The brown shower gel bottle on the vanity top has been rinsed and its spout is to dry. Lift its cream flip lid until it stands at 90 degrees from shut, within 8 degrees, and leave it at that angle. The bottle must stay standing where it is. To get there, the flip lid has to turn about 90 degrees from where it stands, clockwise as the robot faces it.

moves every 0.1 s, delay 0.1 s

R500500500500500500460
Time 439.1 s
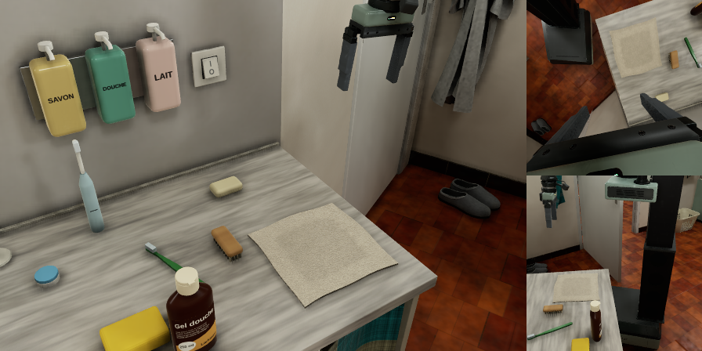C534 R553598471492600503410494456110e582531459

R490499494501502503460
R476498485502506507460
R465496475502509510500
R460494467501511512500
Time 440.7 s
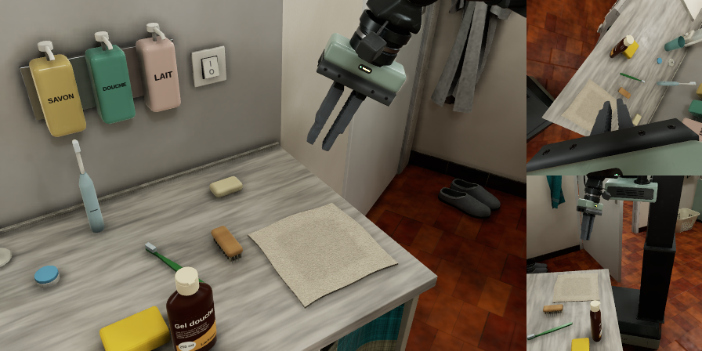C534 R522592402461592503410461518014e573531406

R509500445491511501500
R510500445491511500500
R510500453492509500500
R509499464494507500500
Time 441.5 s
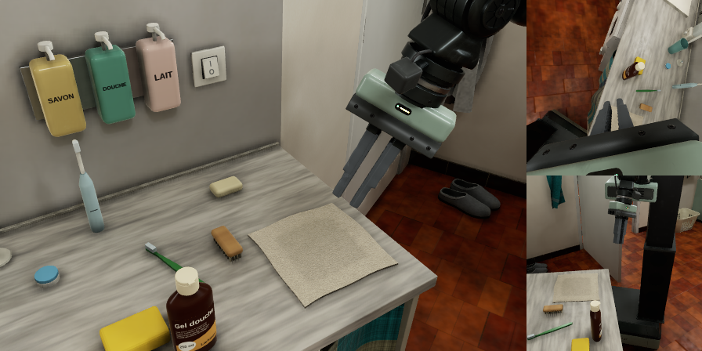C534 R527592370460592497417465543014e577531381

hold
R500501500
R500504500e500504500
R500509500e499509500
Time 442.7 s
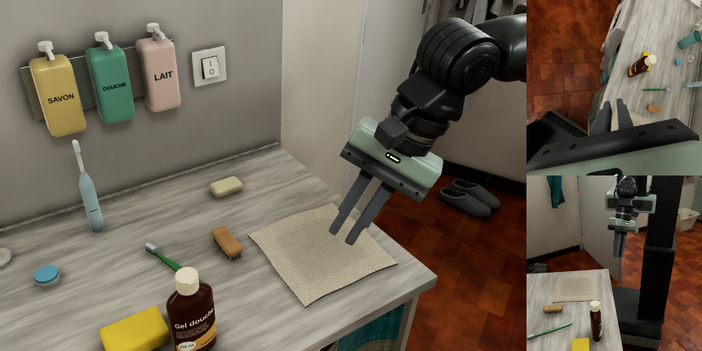C534 R527609371461592497416466543014e577546382

R500527500e499522500
R500527500e499522500
R500527500e499522500
R500527500e499522500
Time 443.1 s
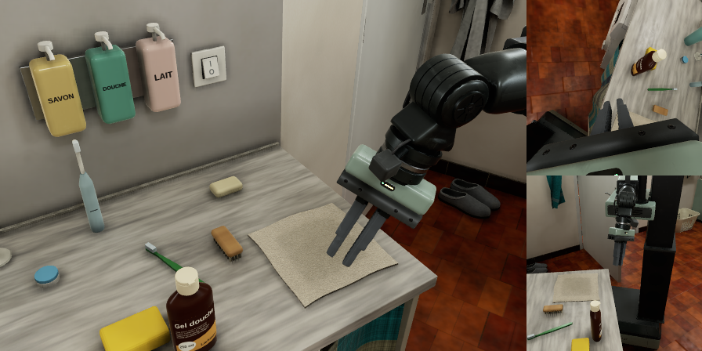C534 R527619371461592497416467543014e576556382

R500527500e499522500
R500527500e499522500
R500527500e500522500
R500527500e500522500
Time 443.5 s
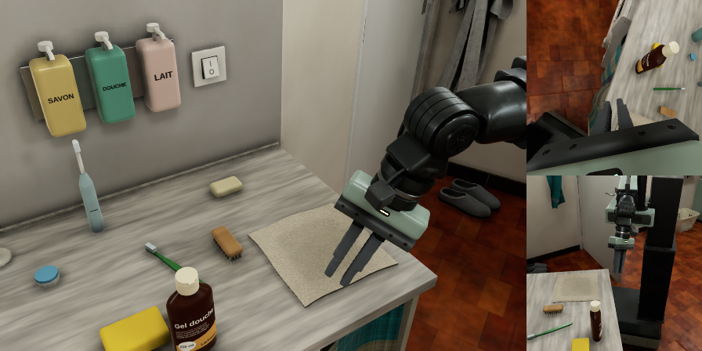C534 R527630370462592497416467543014e576566381

R500526500e500522500
R501526500e500522500
R501527500e499522500
R500526500e499522500
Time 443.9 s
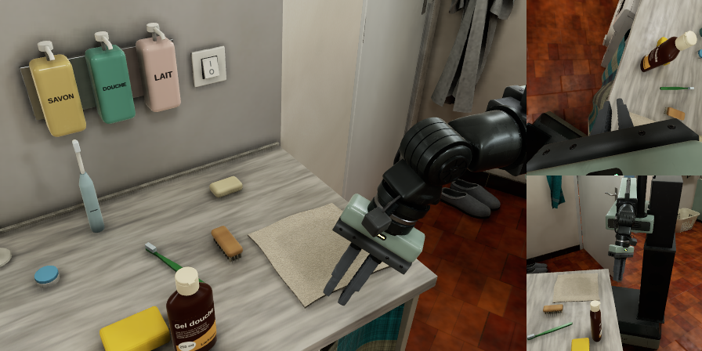C534 R527639370461592497416466543014e577576382

R500526500e499522500
R500527500e498522500
R500527500e498522500
R500526500e499522500
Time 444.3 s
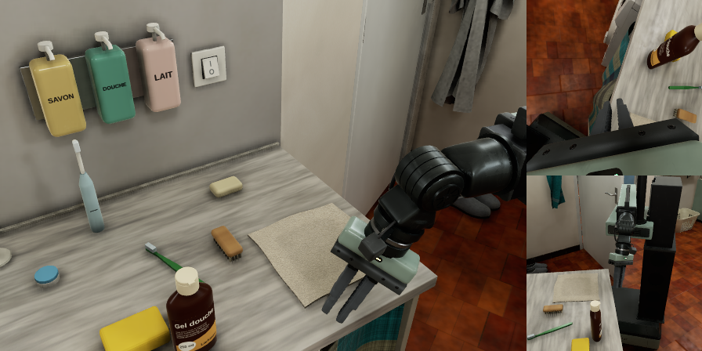C534 R527649370461592497416467543014e577586381

R500526501e499522500
R500525500e500522500
R500522500e502522500
R500517500e503519501
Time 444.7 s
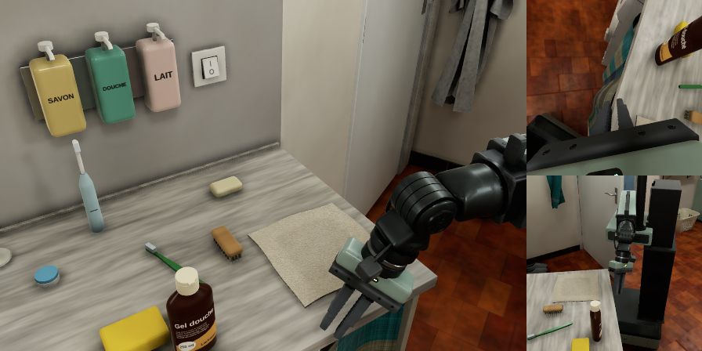C534 R527659370461592497417466543014e577596382

R500511500e501512500
R500505500e500505500
hold
hold
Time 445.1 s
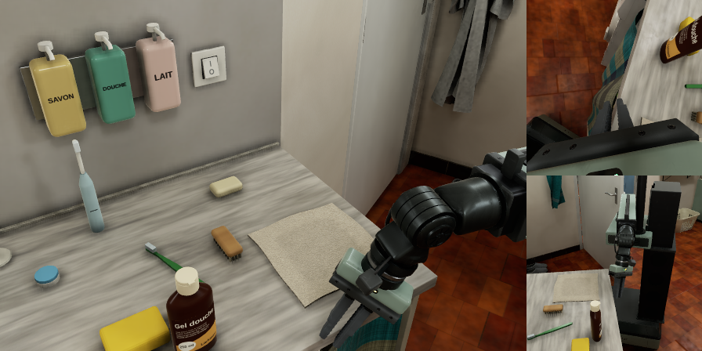C534 R527664370460591497417465543014e578602382

R485494500501500505500
R470489500503499511500
R462484499504499514500
R460479499504498517500
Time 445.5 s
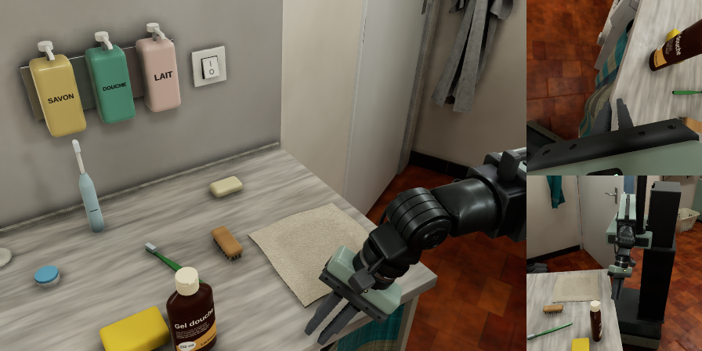C534 R519661370451587499421456542014e576602381

R461476499504498518500
R463473499504498518500
R465471499504497518500
R467469499504496518500
